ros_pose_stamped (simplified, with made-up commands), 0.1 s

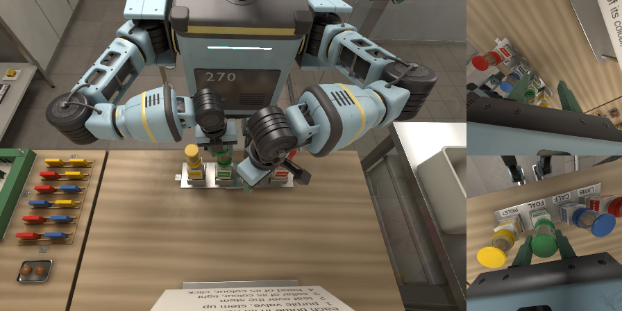R 299 -48 196, 1 15 -99, 0 99 15, 43. L 440 39 301, 0 1 -100, 65 -76 -1, 56. Base. Camera 678 -50 863, -48 5 -88, 2 100 4
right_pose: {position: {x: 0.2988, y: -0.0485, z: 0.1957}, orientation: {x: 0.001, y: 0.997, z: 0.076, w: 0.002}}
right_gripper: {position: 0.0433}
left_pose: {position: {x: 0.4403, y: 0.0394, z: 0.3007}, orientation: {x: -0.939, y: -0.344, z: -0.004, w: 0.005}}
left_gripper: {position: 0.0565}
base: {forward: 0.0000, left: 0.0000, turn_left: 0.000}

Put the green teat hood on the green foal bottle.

right_pose: {position: {x: 0.2986, y: -0.0483, z: 0.1903}, orientation: {x: 0.001, y: 0.995, z: 0.096, w: 0.004}}
right_gripper: {position: 0.0341}
left_pose: {position: {x: 0.4403, y: 0.0399, z: 0.3008}, orientation: {x: -0.939, y: -0.344, z: -0.004, w: 0.005}}
